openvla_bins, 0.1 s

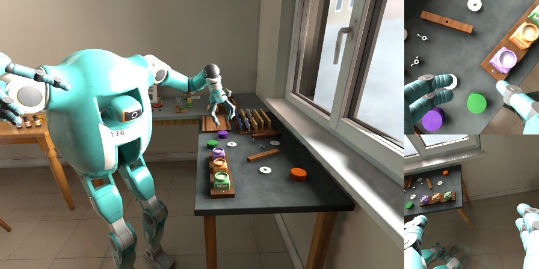R -328 -75 439, 80 53 28, -6 53 -85, 126, tips 0 -75 146, 12 74 147, -12 74 147. L 105 -64 1011, 27 96 11, -79 28 -55, 60, tips 0 45 144, 12 -32 133, -12 -32 133. Base. Camera 523, -5 -91 -41

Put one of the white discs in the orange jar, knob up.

128 128 128 128 128 128 255 128 128 128 128 128 128 128 128 128 132 132 148 122 128 121 99 128 125 124 128 130 127 128 130 127 128 128 128
